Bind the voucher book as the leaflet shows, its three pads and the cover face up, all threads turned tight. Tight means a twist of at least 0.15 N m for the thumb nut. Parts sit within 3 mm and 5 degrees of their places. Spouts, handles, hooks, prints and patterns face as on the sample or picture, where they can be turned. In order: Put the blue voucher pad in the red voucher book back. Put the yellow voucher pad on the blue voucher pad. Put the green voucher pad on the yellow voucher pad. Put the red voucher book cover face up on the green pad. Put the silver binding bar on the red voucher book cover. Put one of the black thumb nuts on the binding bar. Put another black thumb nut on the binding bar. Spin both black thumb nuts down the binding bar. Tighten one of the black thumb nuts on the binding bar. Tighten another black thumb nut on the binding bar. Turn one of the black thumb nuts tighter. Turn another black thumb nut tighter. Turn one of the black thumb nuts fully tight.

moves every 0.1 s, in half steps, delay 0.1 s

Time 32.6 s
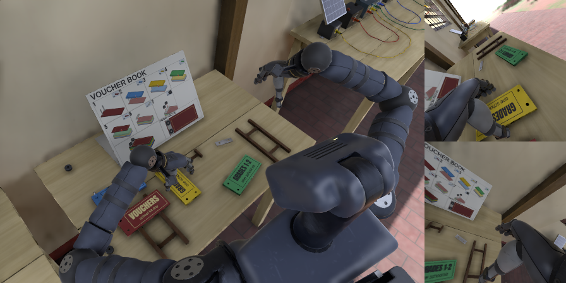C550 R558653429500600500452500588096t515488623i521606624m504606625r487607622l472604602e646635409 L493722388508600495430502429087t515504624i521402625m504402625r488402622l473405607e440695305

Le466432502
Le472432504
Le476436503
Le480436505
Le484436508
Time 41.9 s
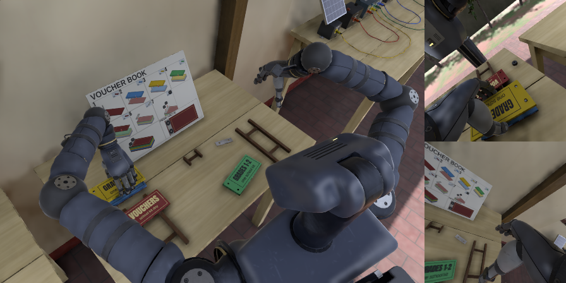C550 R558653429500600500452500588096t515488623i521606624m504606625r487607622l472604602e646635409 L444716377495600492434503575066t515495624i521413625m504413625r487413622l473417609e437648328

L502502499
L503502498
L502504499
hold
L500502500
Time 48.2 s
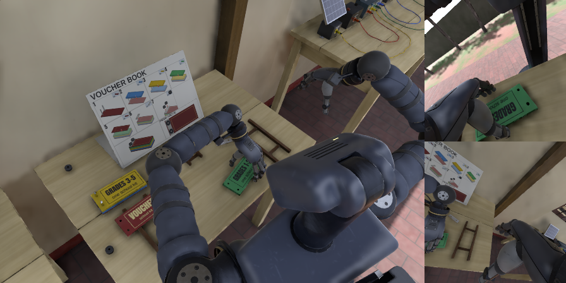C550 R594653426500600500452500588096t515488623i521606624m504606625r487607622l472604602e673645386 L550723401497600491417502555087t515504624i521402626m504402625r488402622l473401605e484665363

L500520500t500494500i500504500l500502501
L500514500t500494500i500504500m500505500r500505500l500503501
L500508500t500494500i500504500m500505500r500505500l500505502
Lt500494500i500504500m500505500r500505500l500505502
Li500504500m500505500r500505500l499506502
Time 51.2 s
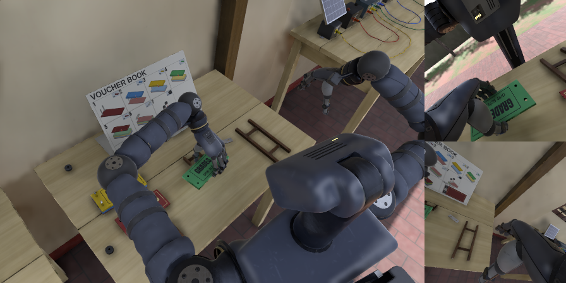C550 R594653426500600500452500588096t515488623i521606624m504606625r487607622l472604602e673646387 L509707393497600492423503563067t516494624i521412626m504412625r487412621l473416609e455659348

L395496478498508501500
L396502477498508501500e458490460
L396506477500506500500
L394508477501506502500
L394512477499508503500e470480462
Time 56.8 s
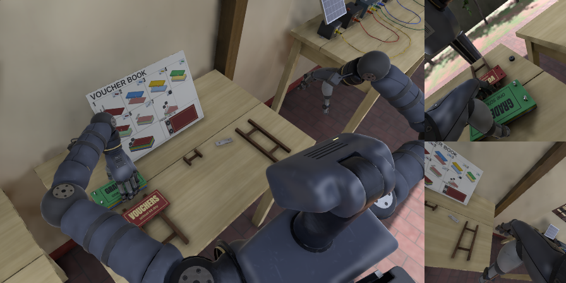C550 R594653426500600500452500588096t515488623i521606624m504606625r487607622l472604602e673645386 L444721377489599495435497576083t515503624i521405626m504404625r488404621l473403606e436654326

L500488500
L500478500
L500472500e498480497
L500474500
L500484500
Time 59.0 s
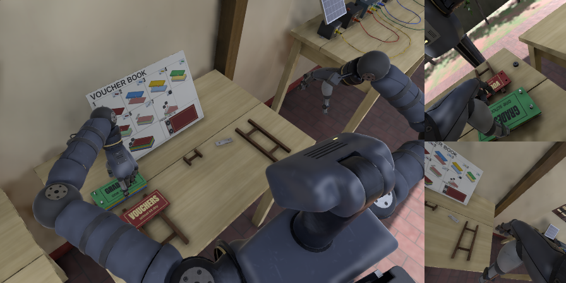C550 R594653426500600500452500588096t515488623i521606624m504606625r487607622l472604602e673645386 L449712373489599494434497575050t515498624i515411625m506456574r490460567l479461559e433649321

L570494447497494499500t500495493i500504492e484492463
L565514450497494499500t500498495e487500468
L555530456497494499500t500498499i500502499r500500499
L536540471497496499500t498499498i500500499
L520542483t500499498
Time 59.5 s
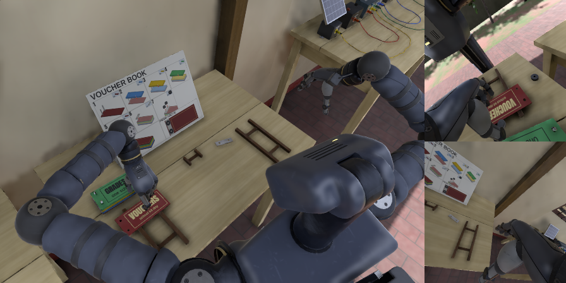C550 R594653426500600500452500588096t515488623i521606624m504606625r487607622l472604602e673646387 L464713361489599492430498572039t515491616i515417616m506456574r490460566l479461559e430648314

L507534493499498498500
L502522499
L500510500
L500504500
hold
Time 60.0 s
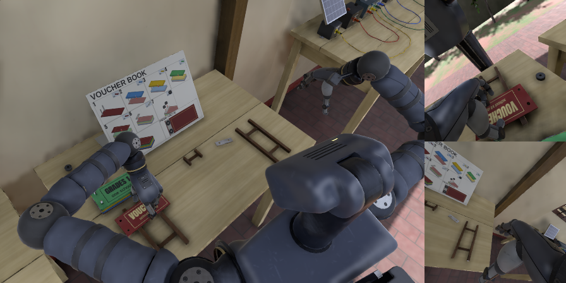C550 R594653426500600500452500588096t515488623i521606624m504606625r487607622l472604602e673646387 L467721359489599491429499571038t515489615i515417615m506456574r490460566l479461559e430652314

Lt500502503i500496505
Lt500504505
hold
hold
hold
hold
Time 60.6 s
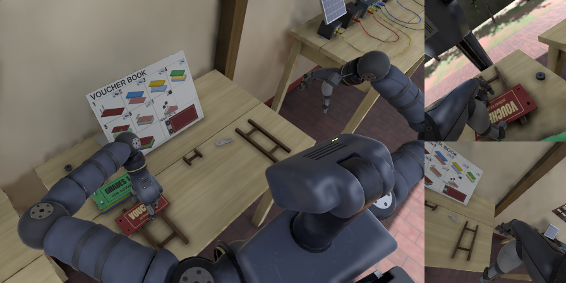C550 R594653426500600500452500588096t515488623i521606624m504606625r487607622l472604602e673646387 L467721359489599491429499571044t515493620i515413620m506456574r490460566l479461559e430653314

hold
L500506500
L501512502
L501516502
L501518502
L500516500
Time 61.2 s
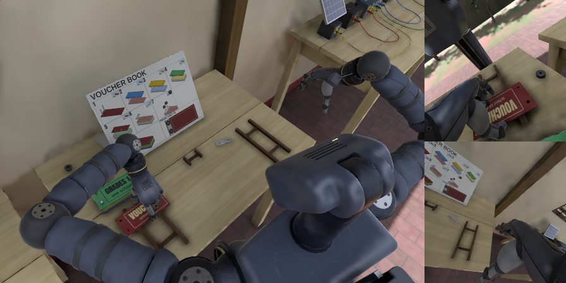C550 R594653426500600500452500588096t515488623i521606624m504606625r487607622l472604602e673646387 L467724359489599491429499571044t515493620i515413620m506456574r490460566l479461559e430654315

L500510500t500498497i500505494
L500506500t500496495i500503498
Lt500495500i500505501m500500499r500500499l500499499
L500502500t500492498i500506500m500500497r500500497l501500497
Lt500493499i501507498l501500497
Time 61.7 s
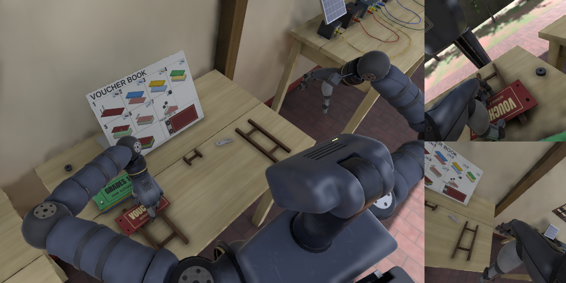C550 R594653426500600500452500588096t515488623i521606624m504606625r487607622l472604602e673646387 L467726359490599491429499571037t515489617i515417619m506456573r490460565l479461558e430655315

Lm500500497r500500497l501500497
Li501505499m500500497r500500497l501500497
Lm500500497
Lm500500497r500500497l500500498
Lm500500497r500500497l500500498
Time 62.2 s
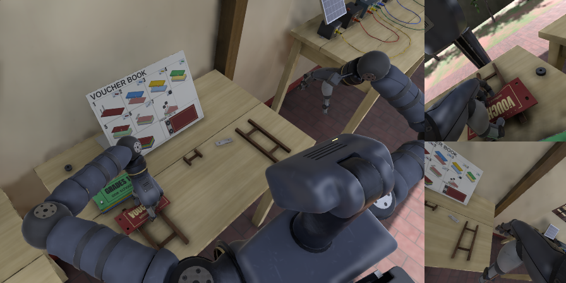C550 R594653426500600500452500588096t515488623i521606624m504606625r487607622l472604602e673646387 L467726359489599491429499571034t515487616i516419617m506456568r491460560l479461554e430655315

L499498498i500504499m500500497l500499498
L499496498m500500497r500499498
L500494500m500500497l500499499
L500488500m500499498r499499499l500499499
L500486500m500499498r499499499
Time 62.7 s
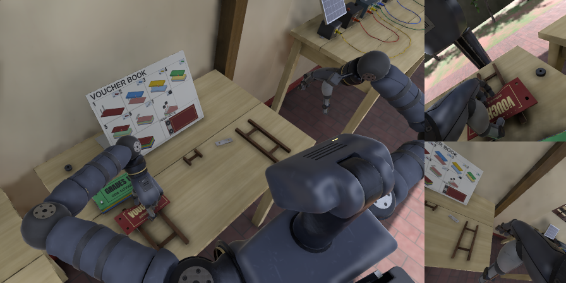C550 R594653426500600500452500588096t515488623i521606624m504606625r487607622l472604602e673646387 L467724359489599491429499571034t515487616i515419616m506456564r490459557l479460552e430655315

L500490500l500499499
Lt501495499r500499499
Lr500499499
hold
Lt500497499r500499499
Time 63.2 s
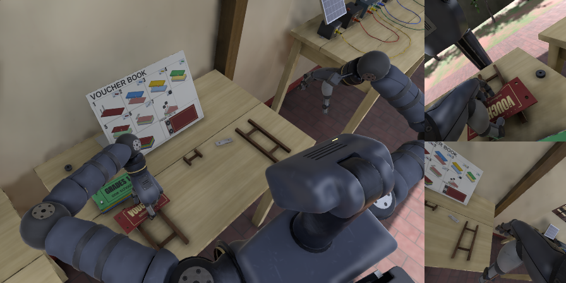C550 R594653426500600500452500588096t515488623i521606624m504606625r487607622l472604602e673646387 L467723359489599491429499571034t516487615i515419616m506455563r490458556l478459551e430654315

L500494500i500503499r500499500e500492500
L500486500t499498499i500502499m500500501l500500501e499486498
L500476500t499499499m500500502r500500501
L498468501t500499500i501502500r500501502l500500502
L492458510m500500502l501501502
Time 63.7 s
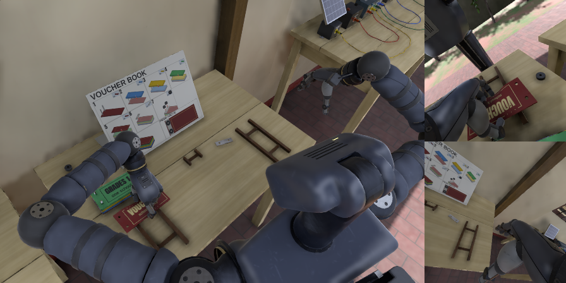C550 R594653426500600500452500588096t515488623i521606624m504606625r487607622l472604602e673645386 L467719359490599491429499571036t515488614i515418616m506455564r490457557l478459552e430652314

L484456519500502500500m500501502r500501502
L470464535i500502499
L458474550498504501500t500497499m500500502l500500501e515486531
L449486558498504501500r500500501e520492544
L447498562500504500500e525500551
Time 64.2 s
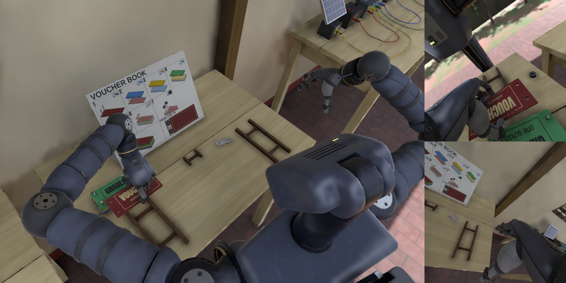C550 R594653426500600500452500588096t515488623i521606624m504606625r487607622l472604602e673646386 L458710370489599491431499573038t516489615i515417616m506456567r490459559l478459554e433648321

L452512556500504500500e526508550
L461520543501504502500
L475518528
L486514516501502502500
hold
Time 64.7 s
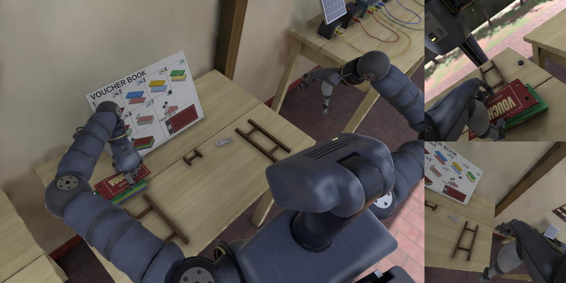C550 R594653426500600500452500588096t515488623i521606624m504606625r487607622l472604602e673646386 L449713380489599491433499574038t516489614i515417616m506456567r490459560l478459554e438650330

hold
hold
L492502495
L488506491
L483510487
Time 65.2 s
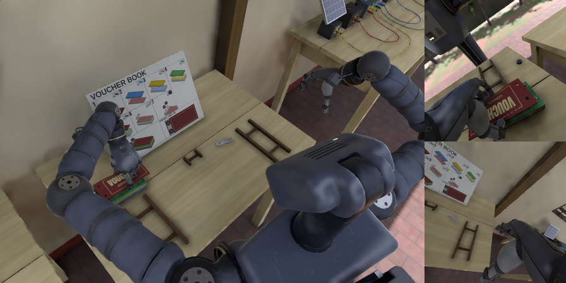C550 R594653426500600500452500588096t515488623i521606624m504606625r487607622l472604602e673646386 L448714380489599491433499574038t516489614i515417616m506456567r490459560l478459554e438651330

L482512486
L486510490
L495508496
L500506500
L503504501
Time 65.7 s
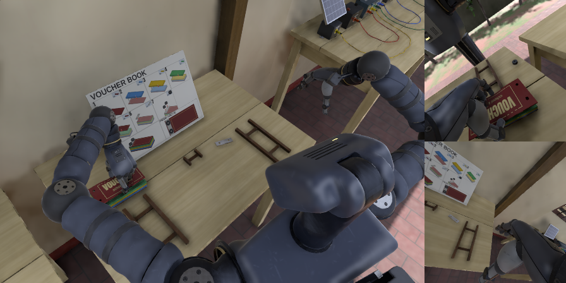C550 R594653426500600500452500588096t515488623i521606624m504606625r487607622l472604602e673646386 L444717378489599491433499574038t516489614i515417616m506456567r490459560l478459554e437652328

L500504500
L500504500
L500506500
L500508500
L500508500
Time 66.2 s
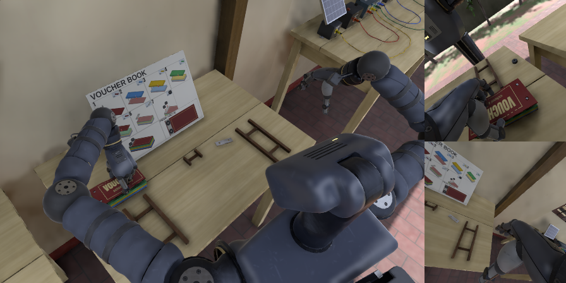C550 R594653426500600500452500588096t515488623i521606624m504606625r487607622l472604602e673646386 L445718378489599491433499574038t516489614i515417616m506456567r490459560l478459554e437653328

L500506500
L500504500
L501504502
hold
L502502499
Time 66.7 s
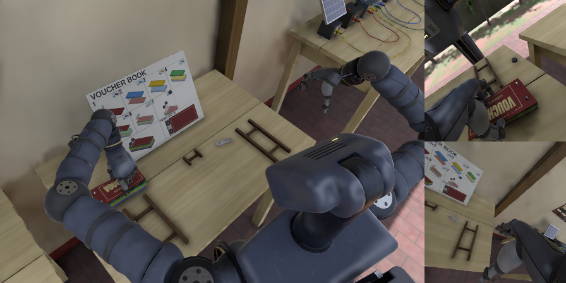C550 R594653426500600500452500588096t515488623i521606624m504606625r487607622l472604602e673646386 L445719378489599491433499574038t516489614i515417616m506456567r490459560l478459554e437654328

L502502499
L500504500
hold
hold
L500504500
hold
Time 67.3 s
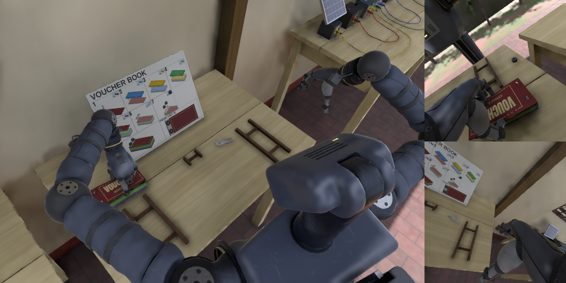C550 R594653426500600500452500588096t515488623i521606624m504606625r487607622l472604602e673646386 L445720378489599491433499574038t516489614i515417615m506456567r490459560l478459554e437654329

hold
L500508500t499496500i500504500m500501501r500500501l501500501
L500514500
L498512501t500499500i500501500m500499500r500500499l500500499
L498508501t500501502i500499502m500499499r500500499l500500499
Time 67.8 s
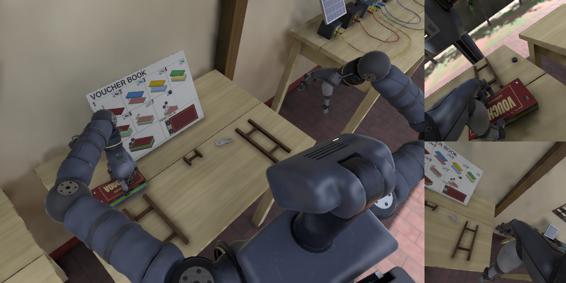C550 R594653425500600500452500588096t515488623i521606624m504606625r487607622l472604602e673646386 L445720378489599491433499574038t516490614i515417615m506456568r490459561l479460555e437654329

L498504501t500501503i500497504
L498500501t500503506i500497507e500490500
L499498498t500505508i500497508
L499498498t501504506i500493507m500501503r500500502l500500502
L499496498t500503503i499492505m500501505r500501505l500500503
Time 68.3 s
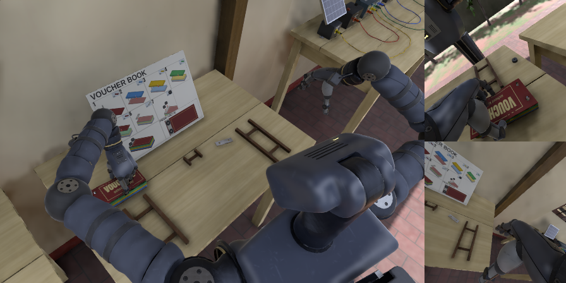C550 R594653426500600500452500588096t515488623i521606624m504606625r487607622l472604602e673645386 L445719378489599491433499574042t516493620i516417621m506455567r490459560l479459554e437653329

L499492498t499502501i499490503m500501505
L499484498i500491501m500500504r500501503
L499474498i500496499r500500502l500500502
L500472500i500502499
L500478500i500504499m500500501
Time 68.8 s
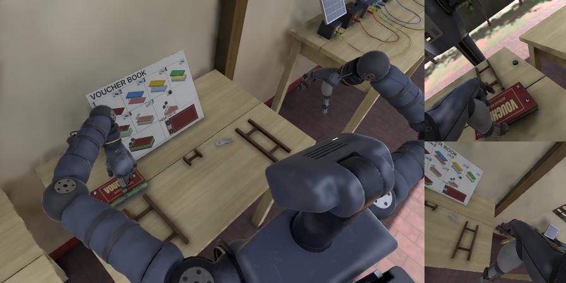C550 R594653426500600500452500588096t515488623i521606624m504606625r487607622l472604602e673646386 L445714378489599491433499574050t515496624i515407626m506456574r490460565l478460558e437650328

L500488500l501501502
hold
Ll500501501
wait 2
Lt500502500i501497500m500500504r500500501
Lt500506501i502492501m499499520r500503512l501501504
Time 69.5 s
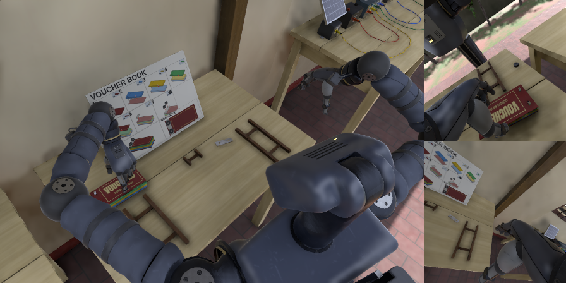C550 R594653426500600500452500588096t515488623i521606624m504606625r487607622l472604602e673645386 L445712378489599491433499574048t515497624i515410625m506457574r490460566l478461560e437650328

Lt500512500i504487500m498478542r498489540l501500525
Lt500513499i505488499m498445545r496456554l497477546
Lm499446529r496438542l492442540
Li502497499m500463509r499449516l492437517
Lt500502500m500482500r501474501l496461498
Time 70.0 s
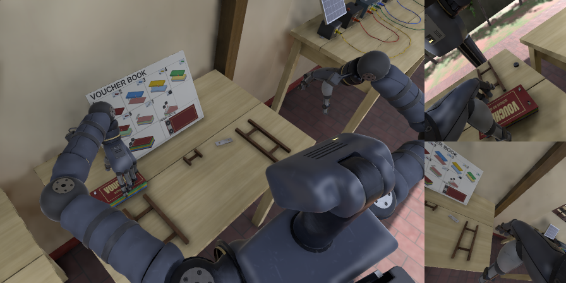C550 R594653426500600500452500588096t515488623i521606624m504606625r487607622l472604602e673645386 L445712378489599491433499574095t515511623i521395624m504406626r486413624l474424610e437650328

Lr501487498l500485494
Ll500494497
hold
L504496502t500493502i500507502m500504500r500504499l500503502
L508492505501500497500l501503502
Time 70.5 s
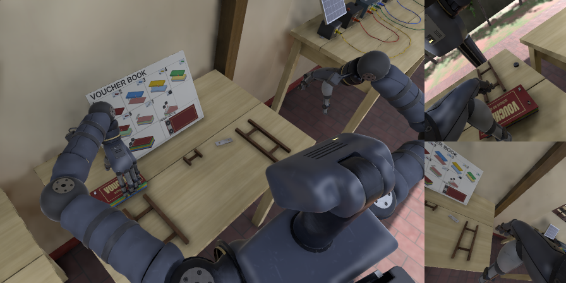C550 R594653426500600500452500588096t515488623i521606624m504606625r487607622l472604602e673645386 L445712378489599491433499574096t515512623i521395624m504394625r487394622l472396603e437650328

L516490514t500494501i500506501m500505500r500504500
L525492522501500494500t500498500i500501500m500499500r500503500l500502501
L533500527500500493500t500495501i500502500m500501500
L532512525500500493500t500500499i500499500m500502500
L523518518t500496501i500501500m500502500
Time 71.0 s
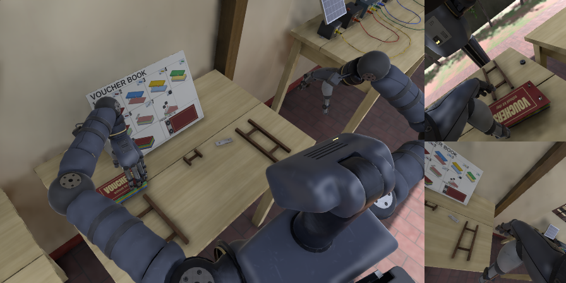C550 R594653426500600500452500588096t515488623i521606624m504606625r487607622l472604602e673645386 L452711384494599492433502575088t515503625i521402626m504399625r488400621l472402606e440651333

L511516510t500493501i500503501m500502500e508502514
L505522504502500499500t500502500i500500499l500498499
L503530501i500499499
L502534499t500500499i500502499m500505500r500506500l500503501
L498526501t500498499i500504500
